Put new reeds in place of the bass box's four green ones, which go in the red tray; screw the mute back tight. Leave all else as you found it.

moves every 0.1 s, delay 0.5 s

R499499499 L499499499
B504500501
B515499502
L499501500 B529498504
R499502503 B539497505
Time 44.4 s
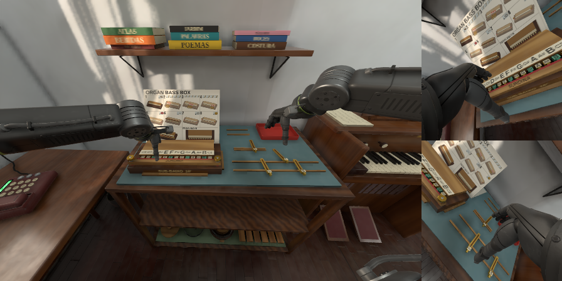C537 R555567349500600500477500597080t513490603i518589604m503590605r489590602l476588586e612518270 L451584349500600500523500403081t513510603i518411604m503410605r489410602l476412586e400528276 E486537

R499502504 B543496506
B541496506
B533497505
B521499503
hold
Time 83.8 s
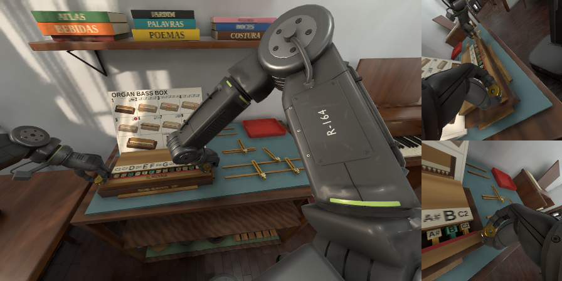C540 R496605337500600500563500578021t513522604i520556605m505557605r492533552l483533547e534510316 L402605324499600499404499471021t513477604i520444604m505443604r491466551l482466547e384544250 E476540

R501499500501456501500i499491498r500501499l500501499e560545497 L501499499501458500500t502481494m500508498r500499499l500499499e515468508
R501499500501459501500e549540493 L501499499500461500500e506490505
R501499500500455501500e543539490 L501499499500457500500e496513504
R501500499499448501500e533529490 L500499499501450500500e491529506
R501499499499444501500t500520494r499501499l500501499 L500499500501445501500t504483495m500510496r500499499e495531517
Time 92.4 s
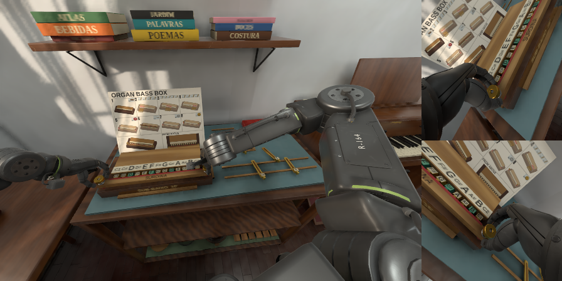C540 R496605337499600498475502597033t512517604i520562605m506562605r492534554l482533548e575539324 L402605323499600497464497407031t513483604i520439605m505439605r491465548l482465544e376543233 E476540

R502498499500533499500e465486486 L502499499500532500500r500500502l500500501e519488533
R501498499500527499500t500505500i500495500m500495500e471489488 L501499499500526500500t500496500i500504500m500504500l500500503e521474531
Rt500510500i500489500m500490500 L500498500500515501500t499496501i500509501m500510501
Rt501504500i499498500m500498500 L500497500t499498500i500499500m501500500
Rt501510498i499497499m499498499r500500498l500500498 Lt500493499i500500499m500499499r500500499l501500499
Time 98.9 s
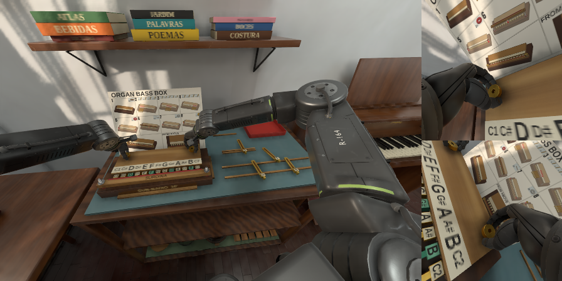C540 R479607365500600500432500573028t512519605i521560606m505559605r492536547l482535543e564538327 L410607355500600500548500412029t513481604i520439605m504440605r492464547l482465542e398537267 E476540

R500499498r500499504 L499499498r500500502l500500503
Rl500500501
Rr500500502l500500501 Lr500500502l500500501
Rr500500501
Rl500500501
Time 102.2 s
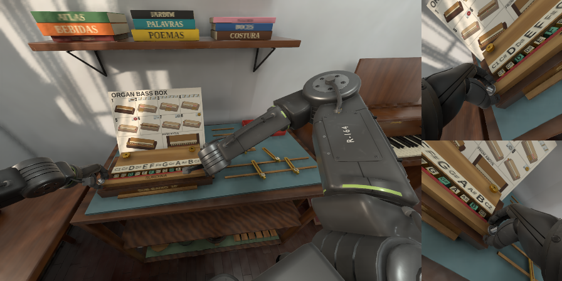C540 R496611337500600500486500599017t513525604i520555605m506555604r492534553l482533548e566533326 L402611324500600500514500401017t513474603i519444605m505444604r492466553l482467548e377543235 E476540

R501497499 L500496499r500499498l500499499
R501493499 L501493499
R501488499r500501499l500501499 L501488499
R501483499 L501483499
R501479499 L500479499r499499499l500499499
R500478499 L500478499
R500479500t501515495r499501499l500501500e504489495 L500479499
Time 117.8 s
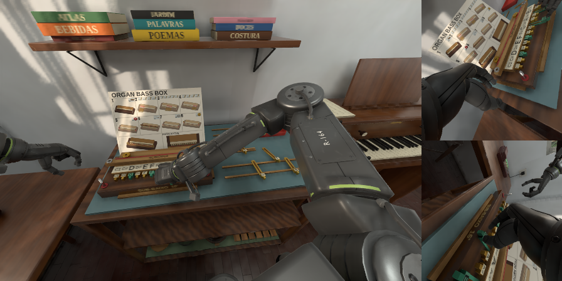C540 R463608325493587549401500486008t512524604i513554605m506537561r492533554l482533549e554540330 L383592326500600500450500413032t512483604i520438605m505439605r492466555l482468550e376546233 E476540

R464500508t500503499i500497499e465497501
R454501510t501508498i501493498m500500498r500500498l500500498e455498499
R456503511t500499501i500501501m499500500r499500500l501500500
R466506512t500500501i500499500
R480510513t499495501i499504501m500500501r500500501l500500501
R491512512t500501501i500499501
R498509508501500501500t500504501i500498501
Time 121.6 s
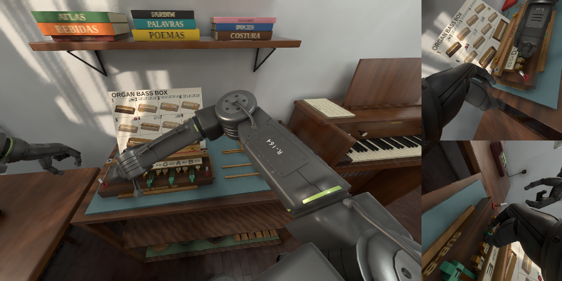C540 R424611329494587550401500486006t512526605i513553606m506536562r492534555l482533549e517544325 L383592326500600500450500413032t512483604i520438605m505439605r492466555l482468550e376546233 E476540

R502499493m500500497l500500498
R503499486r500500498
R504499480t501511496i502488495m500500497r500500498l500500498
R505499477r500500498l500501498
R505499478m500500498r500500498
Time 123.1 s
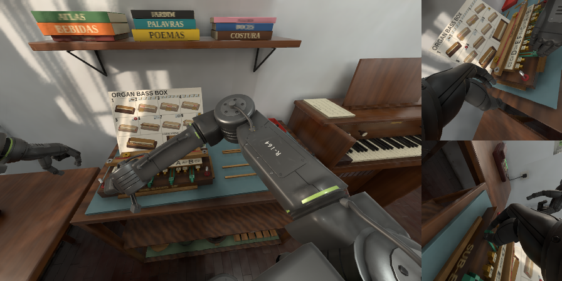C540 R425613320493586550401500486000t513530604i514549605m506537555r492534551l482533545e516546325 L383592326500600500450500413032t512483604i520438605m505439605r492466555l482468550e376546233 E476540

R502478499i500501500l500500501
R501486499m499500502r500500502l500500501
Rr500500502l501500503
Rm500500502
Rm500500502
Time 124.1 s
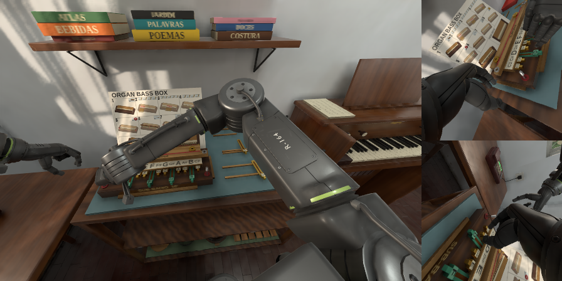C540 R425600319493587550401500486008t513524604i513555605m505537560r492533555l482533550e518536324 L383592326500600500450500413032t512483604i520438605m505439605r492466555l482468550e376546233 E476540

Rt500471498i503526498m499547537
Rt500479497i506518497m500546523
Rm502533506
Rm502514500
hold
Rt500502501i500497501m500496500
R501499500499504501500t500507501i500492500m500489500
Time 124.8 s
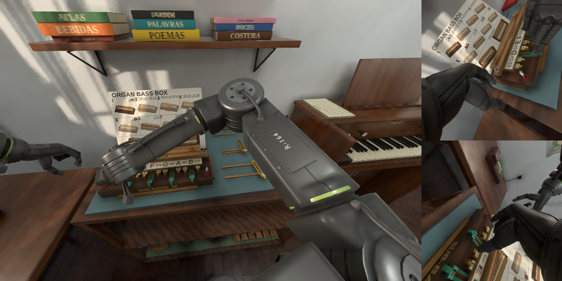C540 R425600319493587550401500486055t512500606i515580607m504556599r492533555l482533550e518536324 L383592326500600500450500413032t512483604i520438605m505439605r492466555l482468550e376546233 E476540

R501499501497510502500t500511501i500489500m500488500
R500499502495517504500t500511500i500490499m500488500
R500498502494522506500i500490500m500488500
R500498501493525507500t500504499i500488500m500488500
R500498501493527507500t500505499i500489500m500495500e489506496
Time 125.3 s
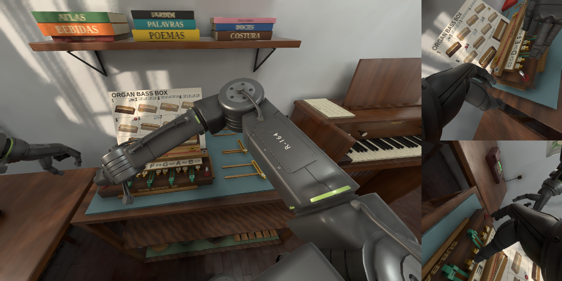C540 R425600319493587550401500486080t512490603i520587605m505588605r492533555l482533550e518536324 L383592326500600500450500413032t512483604i520438605m505439605r492466555l482468550e376546233 E476540

R500498502493527507500t500510500i500495500m500495500
R501498503493528507500t500510500i500497500
R501498502492528507500t500499500m500498500
R501498502492527507500t500503499i500495499m500495499r500500499l500500499e486500493
R501498502493527507500t500504500i500499500m500499500r499500500l499500500e486493491
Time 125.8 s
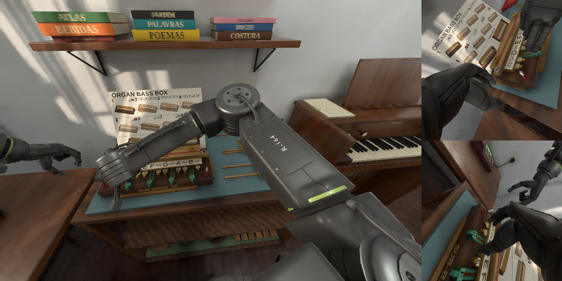C540 R425600320500590544401494512052t512504605i520569605m505568605r492533555l482533550e516539324 L383592326500600500450500413032t512483604i520438605m505439605r492466555l482468550e376546233 E476540

R501498502493527507500t501506500i500499500m500498500l499500500
R501498502493527507500t500502500i500502500m500501500r500500501l500500501
R501498503492527507500t500501500m500501500e487504493
R501498503492528507500i500501500e486496490
R501498503493528507500e485486486
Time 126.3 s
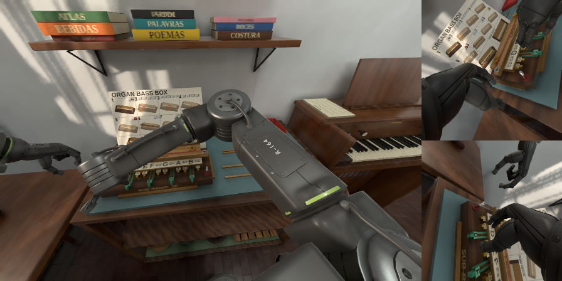C540 R425599321506595531416488554038t512511605i520561605m505562605r492533555l482533550e511541322 L383592326500600500450500413032t512483604i520438605m505439605r492466555l482468550e376546233 E476540

R501498502493527506500e485484485
R501497502493525506500e487485486
R502498502494521505500e489488488
R502499501496516504500
R502499500498509503500e495495494
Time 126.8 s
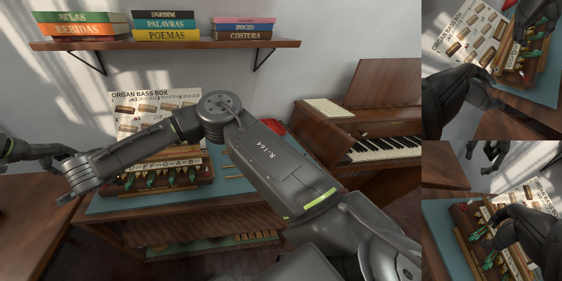C540 R424599322505599516448489585033t513516605i520562605m505562605r492533556l482533550e505540318 L383592326500600500450500413032t512483604i520438605m505439605r492466555l482468550e376546233 E476540

hold
hold
hold
R501499500
hold
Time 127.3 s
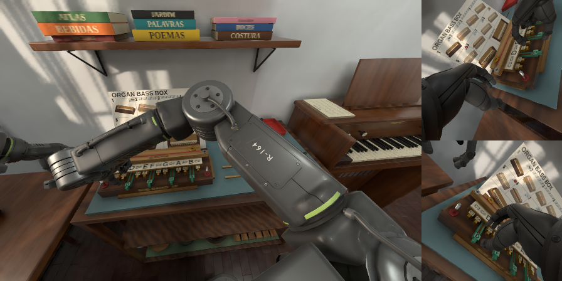C540 R424599323501600505482495598033t513516605i520562605m505562605r492533556l482533550e500534313 L383592326500600500450500413032t512483604i520438605m505439605r492466555l482468550e376546233 E476540

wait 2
R502508499
R502517499e497517504
R502526499e497523505
R502529500499499500500e498526506
R502527499e497524504
R502522499t500503500i500498500m500498500e498520503
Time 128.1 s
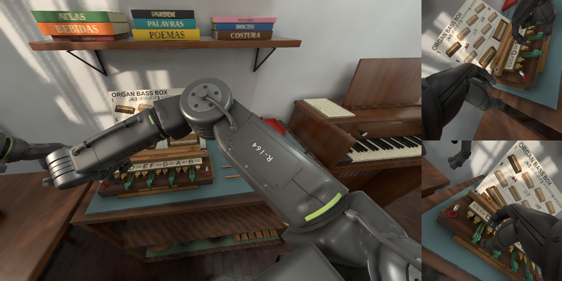C540 R424599323499600505485495599033t513516605i520562605m505562605r492533556l482533550e500533312 L383592326500600500450500413032t512483604i520438605m505439605r492466555l482468550e376546233 E476540

R501513499t500509500i500492500m500492500
R501506499501501500500t500502499i500498500m500499500
Rt500508498i500497499m500497499r500500499l500500499
Rt501514496i499493498m500494498r500500497l501500498
Rt501518495i499490498m499491497
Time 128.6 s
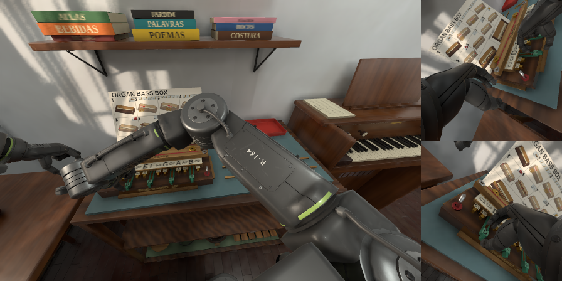C540 R425609322500600504485496599033t513516605i520562605m505562605r492533556l482533550e499541314 L383592326500600500450500413032t512483604i520438605m505439605r492466555l482468550e376546233 E476540

Ri499492499r500500497l501500498
Rl500500498
R502501499m500493498r500500498l500500498
R503500492r500500498l500500498e498498498
R504499483r500500498e495491494
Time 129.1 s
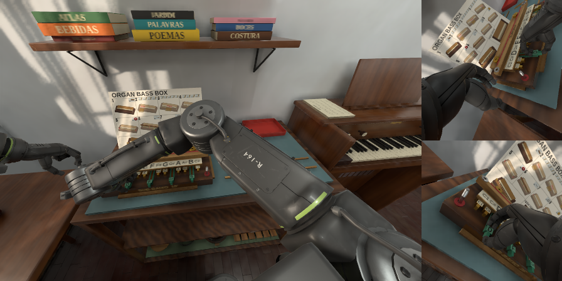C540 R424612323500600505485495599022t513523604i520559605m505558604r492533555l482533550e498544314 L383592326500600500450500413032t512483604i520438605m505439605r492466555l482468550e376546233 E476540

R505499473m500492497r500500498l500501498e492486490
R506499466e490484487
R506499464e489486486
R506498467r500501499l500501498e491484486
R505492476e493484488
R504484485500500500500e497481490
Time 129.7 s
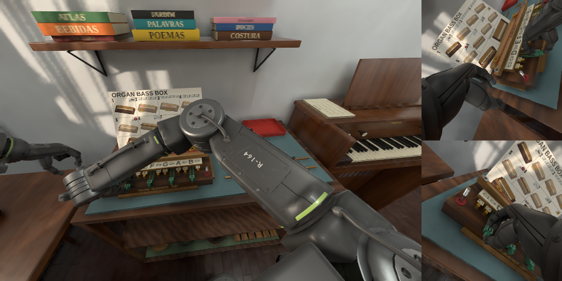C540 R425612320499600505486495599019t512525604i519557605m505557605r492533550l482533546e498543313 L383592326500600500450500413032t512483604i520438605m505439605r492466555l482468550e376546233 E476540

R504472496502498500500r499501499e504477494
R508465505504497500500e512473499
R524470517
R543482527502500500500
R561492536501502500500e550478526
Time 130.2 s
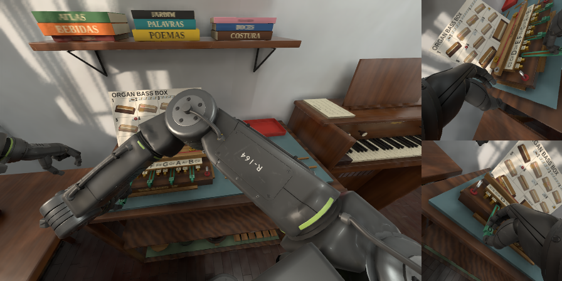C540 R427612306499600505485495599019t512525604i519557605m505557605r492534548l482535543e494536308 L383592326500600500450500413032t512483604i520438605m505439605r492466555l482468550e376546233 E476540

R571496541r500501499e555466516
R576496543500503500500e560465511
R577495543500503500500e565473511
R577495543500503499500e571485514
R577495543501503499500e575493512
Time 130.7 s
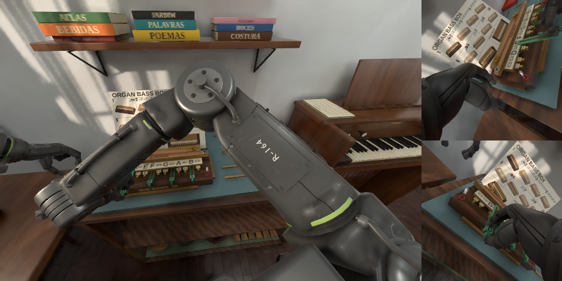C540 R434600310499600508483492598019t512525604i519557605m505557605r491535548l482535543e502525310 L383592326500600500450500413032t512483604i520438605m505439605r492466555l482468550e376546233 E476540

R577496544501504499500e577499508
R577497545501505499500e581508504
R575499546500506499500e587524504
R574500548500507500500e589540501
R573502551500509500500e584550496
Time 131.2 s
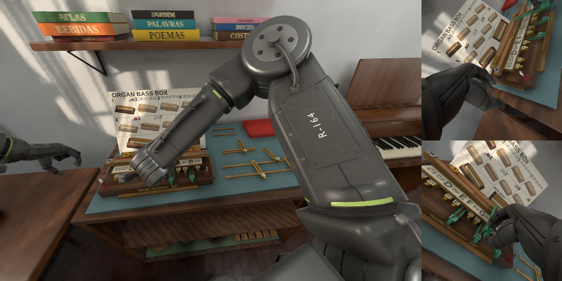C540 R466598329498600509486491599019t512525604i519557605m505557605r491536547l482535543e530512317 L383592326500600500450500413032t512483604i520438605m505439605r492466555l482468550e376546233 E476540

R572504552500511500500e572553490
R571505553500512499500e559551486
R570505555500513499500e544542485
R569506556500514499500e531534487
R568507557499515499500e520527491
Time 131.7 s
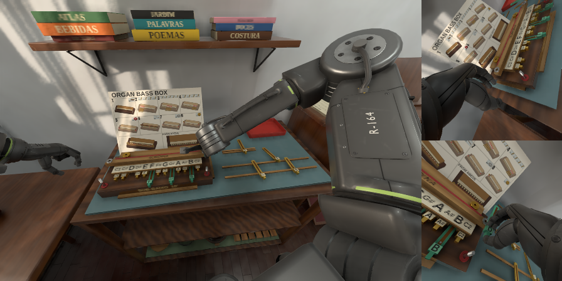C540 R499597349499600509493491599019t512525604i519557605m505557605r491536547l482535543e568518319 L383592326500600500450500413032t512483604i520438605m505439605r492466555l482468550e376546233 E476540

R567507557499515500500e511522496
R567506557500515500500
R567506557500515500500
R567506556500515499500
R566506556500515499500
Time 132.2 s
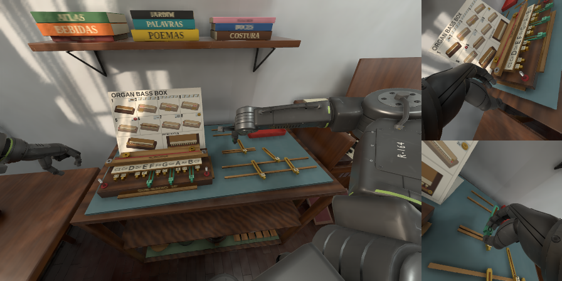C540 R530599373500600508511492599019t512525604i519557605m505557605r491536547l482535543e593539313 L383592326500600500450500413032t512483604i520438605m505439605r492466555l482468550e376546233 E476540

R564506555500515499500
R559506551501514499500
R550508544501512499500
R534513529502508499500
R518517516
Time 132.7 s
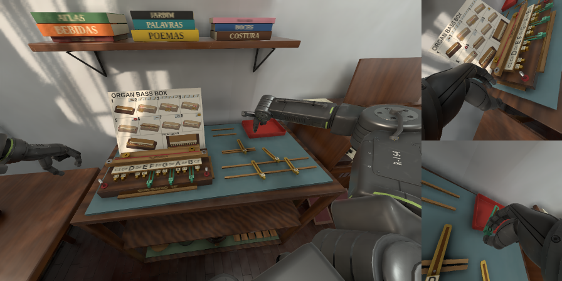C540 R559603398501600504533496594019t512525604i519557605m505557605r491536547l482535543e595546313 L383592326500600500450500413032t512483604i520438605m505439605r492466555l482468550e375546233 E476540

R507514506502502499500
hold
R499501499
hold
hold
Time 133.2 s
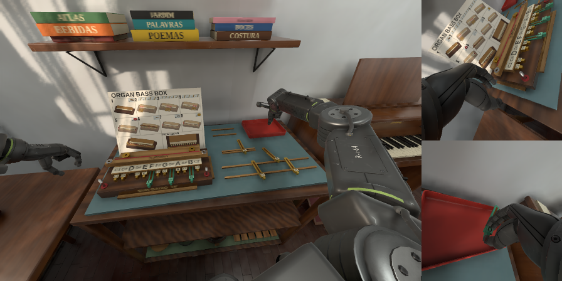C540 R583606418502600502550497587019t512525604i519557605m505557605r491536547l482535543e581552323 L383592326500600500450500413032t512483604i520438605m505439605r492466555l482468550e375546233 E476540

hold
hold
hold
hold
R499498498
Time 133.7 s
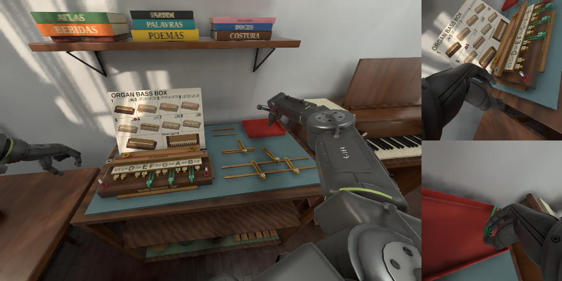C540 R586611421503600503552496585019t512525604i519557605m505557605r491536547l482535543e578555325 L383592326500600500450500413032t512483604i520438605m505439605r492466555l482468550e376546233 E476540

R498498498
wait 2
R500498498
Rt502514496i500492498r500501500
R500500498
R499506497
R499512496
R499518495
R498521496
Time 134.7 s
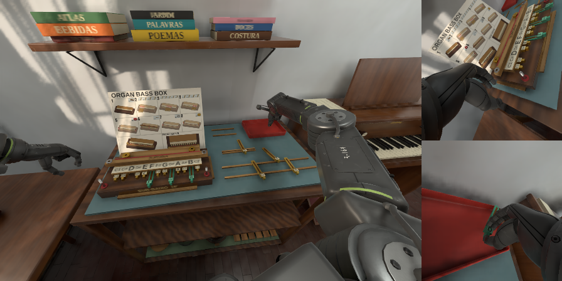C540 R586611421503600503552496585019t512525604i520557605m505557605r491536547l482535543e578554324 L383592326500600500450500413032t512483604i520438605m505439605r492466555l482468550e376546233 E476540

R498520497
R499516497500501500500t501511497i499494498m499494498
R500509498t500504499i500498499m500498499
Rt500499500i500501500m500501500
Rt500499500i500502500
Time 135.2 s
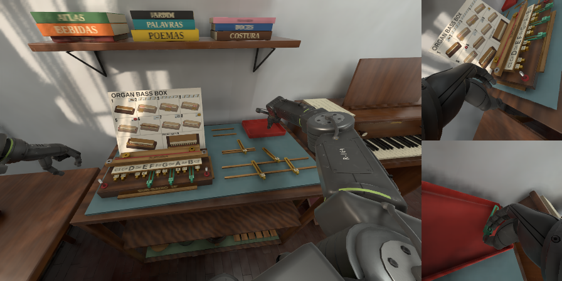C540 R585615420503600503552496585019t513525604i520557605m506557605r491536547l482535543e578556324 L383592326500600500450500413032t512483604i520438605m505439605r492466555l482468550e376546233 E476540

Rt500499500i500502500m500502500
Rt500498500i500503500m500503500
Rt500496500i500505501m500504500
Ri500505501m500504500
R500498498t500498500i500505501
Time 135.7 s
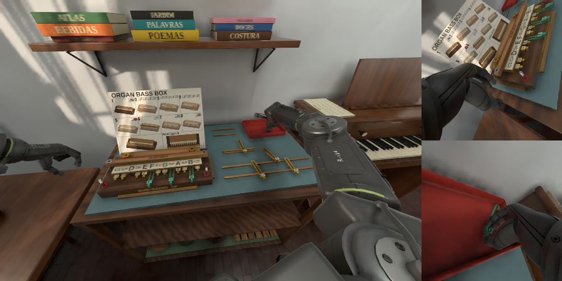C540 R585621420503600503553496585022t513523604i520557605m505558605r491536547l482535543e577559325 L383592326500600500450500413032t512483604i520438605m505439605r492466555l482468550e376546233 E476540

R500490498m500499500
R499480498
R496465494501498501500t500498500i500499499m500499500r500498502l500500502e513478494 Le501499502
R489457486500495501500r500499502l500499503
R474466469500488500500i500498500r500498505l500498505
R459480452500480500500r500500504l500499503
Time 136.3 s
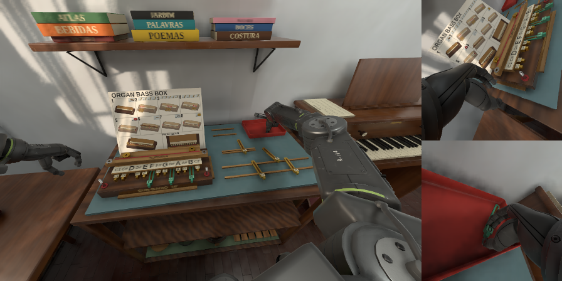C540 R585621420503600503553496585031t512519604i520563606m505563605r491536547l482535543e577559325 L383592326500600500450500413032t512483604i520438605m505439605r492466555l482468550e376546233 E476540

R449492441500475500500t500499500r500500502l500500503
R445496438499473501500r500500502
R444497438499473501500
R444498438499473501500r500500502l501500501e522503478
R449498443499475501500r500500502
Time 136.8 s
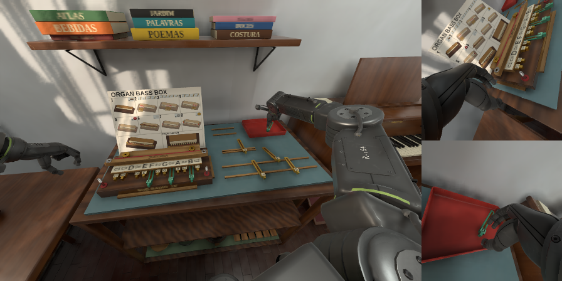C540 R579607414503600504545495589032t512518604i520562605m505562605r492534551l482533547e586549320 L383591326500600500450500413032t512483604i520438605m505439605r492466555l482468550e376545233 E476540

R456498450498479501500
R467500462498484501500l500499501
R477500473499488501500r500499501
R487500485
hold
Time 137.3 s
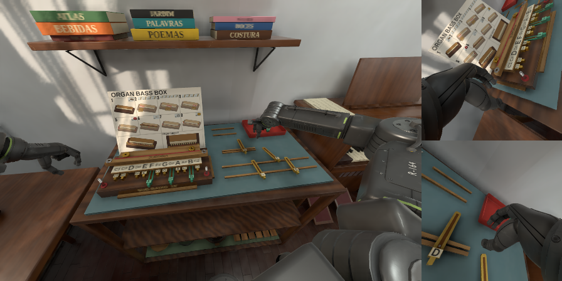C540 R555606387501600506506494600032t512517604i520562606m505562605r492534554l482533549e602550306 L383591326500600500450500413032t512483604i520438605m505439605r492466555l482468550e376545233 E476540

R499499497499499500500
R500499499
hold
hold
hold
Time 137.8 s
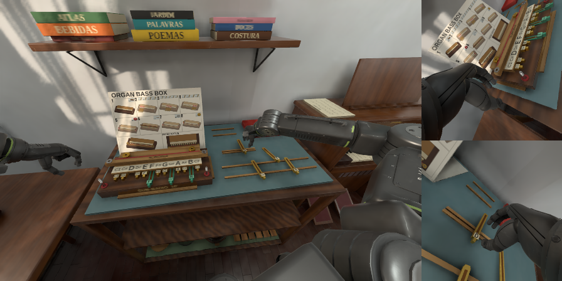C540 R543606374500600505487495599032t512517604i520562606m505562605r492534556l482532550e606551303 L383592326500600500450500413032t512483604i520438605m505439605r492466555l482468550e376545233 E476540

hold
hold
R500500499
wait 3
R501509499
R500519499
R500528499
R500531499
R500529499
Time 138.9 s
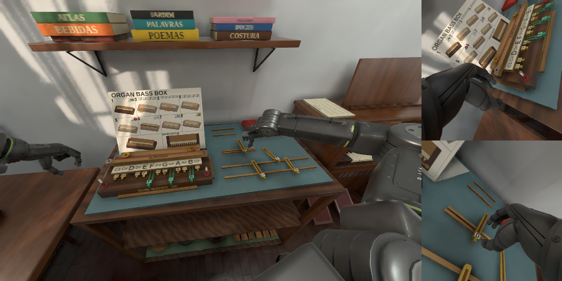C540 R543606374500600504486496599032t512517604i520562606m505562605r492533556l482532550e606551303 L383592326500600500450500413032t512483604i520438605m505439605r492466555l482468550e376545233 E476540

R501523499t500502501i500496500m500498501
R500514498t500508501i500494500m500493501
Rt500510500i500494500m500490500
Rt500506500i500494500m500494500
R500502499500501500500t501502499i500498499m500499499
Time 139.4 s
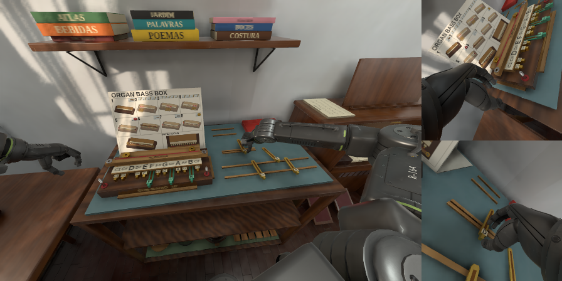C540 R542615374500600504486496599032t512517604i520562606m505562605r492533556l482532550e605552304 L383592326500600500450500413032t512483604i520438605m505439605r492466555l482468550e376545233 E476540

R501502499t501509497i499496498m500497498r500500499l500501499
Rt502516495i499493498m499494497r500500497l501500498
Rt502519494i498491498m499492497l501500498
R501500499r500500497l501500498
R501495499l501500498
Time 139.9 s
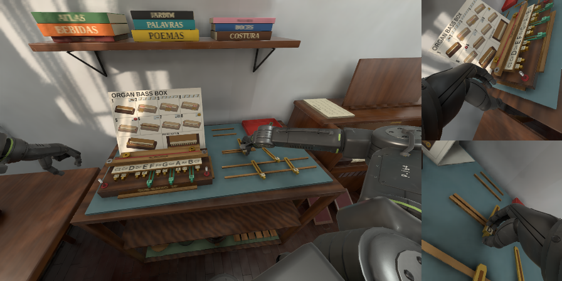C540 R543620374500600505486495599021t512522605i520556606m506556606r492533556l482532550e604554305 L383592326500600500450500413032t512483604i520438605m505439605r492466555l482468550e376545233 E476540

R501487499r500500498
R500477499r500500498l500500498
R500471499
R500471499m500491497r500500498l500500498
R500477499
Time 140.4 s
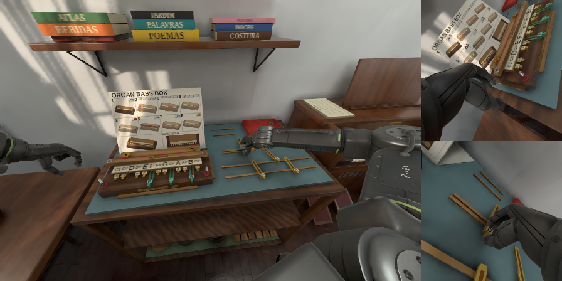C540 R543620374499600505487495599019t512524604i520556605m505556605r492533553l483533547e604554305 L383592326500600500450500413032t512483604i520438605m505439605r492466555l482468550e376545233 E476540

R500486499
Rt501517495r500501498l500501499
hold
hold
hold
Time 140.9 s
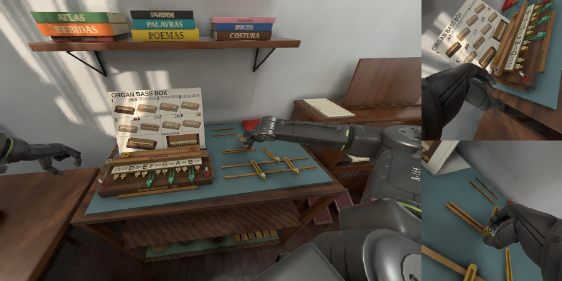C540 R543611374500600504487496599019t512524604i519556605m505556605r492533550l482533545e605553304 L383592326500600500450500413032t512483604i520438605m505439605r492466555l482468550e376545233 E476540

hold
Rr499501499l500501499
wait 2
R495494492501497500500
R488488483502493501500t501516495r500502500
R477481471503489501500
R466477461503487501500
R451477456503488501500e490489510
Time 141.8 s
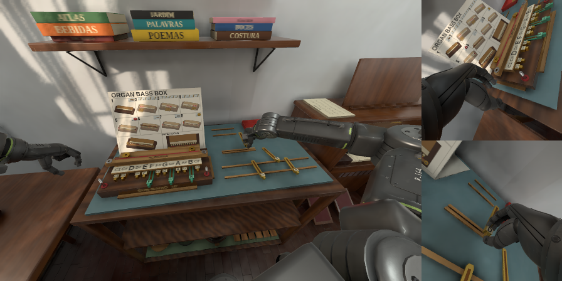C540 R543609374500600504487496599019t512524604i519556605m505556605r491535547l482535543e606552303 L383592326500600500450500413032t512483604i520438605m505439605r492466555l482468550e376545233 E476540

R438480455502490501500
R428486458502495500500
R422493461
R420498462500501501500e425472551
R420500461e412462543
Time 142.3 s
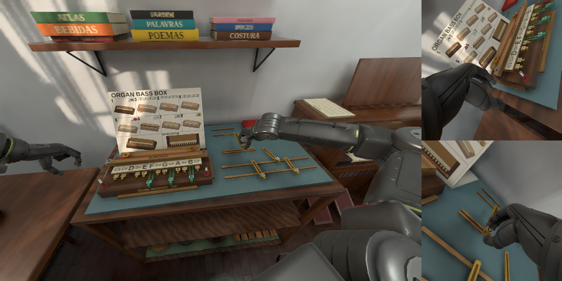C540 R537604367498600507478493597019t512524604i519556605m505556605r491536547l482535543e607552301 L383592326500600500450500413032t512483604i520438605m505439605r492466555l482468550e376545233 E476540

R422500459500502501500e400452531
R424501457500502500500e392447515
R425502457500502500500e388448497
R426502456500502500500e389452479
R426502456500502500500e397467470
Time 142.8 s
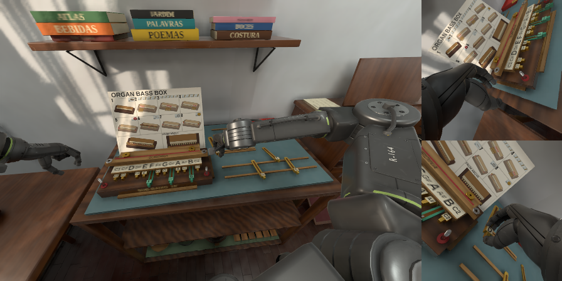C540 R504598348498600510469490594019t512524604i519556605m505556605r491537547l482535543e588542318 L383591326500600500450500413032t512483604i520438605m505439605r492466555l482468550e376545233 E476540

R426502456500502501500e409488470
R427503456500502501500e421511475
R429504458499502501500e433533484
R438507463498503501500e444539486
R449510469497505501500e451533481
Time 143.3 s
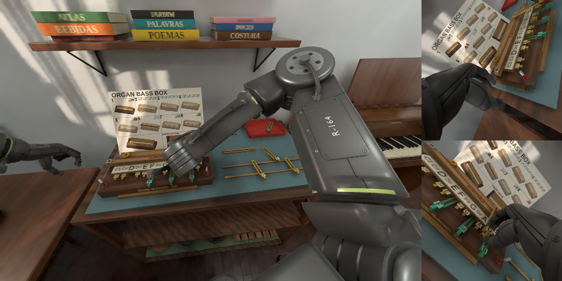C540 R470599330498600509472490595019t512524604i519556605m505556605r491537547l482535543e541520323 L383592326500600500450500413032t512483604i520438605m505439605r492466555l482468550e376545233 E476540

R464514479497507500500e462523480
R478516487497508500500e472517483
R490512494498506500500
R497506498499503501500
hold
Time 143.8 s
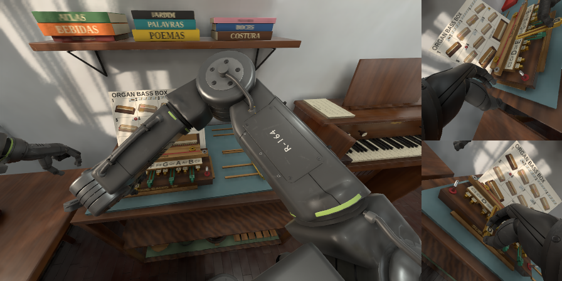C540 R437601312499600508476492597019t511524604i519556605m505556605r491537547l482535543e506525313 L383592326500600500450500413032t512483604i520438605m505439605r492466555l482468550e376545233 E476540

hold
hold
hold
hold
hold
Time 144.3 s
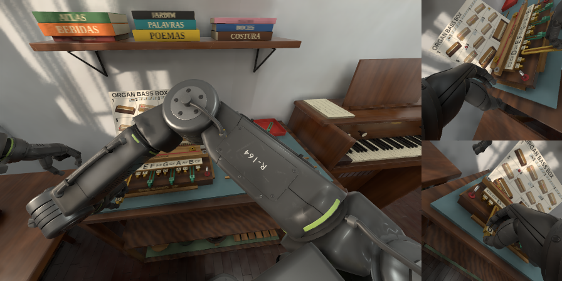C540 R427607306500600505485495599019t511524604i519556605m505556605r491537547l482535543e494532307 L383592326500600500450500413032t512483604i520438605m505439605r492466555l482468550e377545233 E476540

R502499500
R503499500
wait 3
R501504501499500500500
R500510502497500500500
R500512503495500499500e501516507
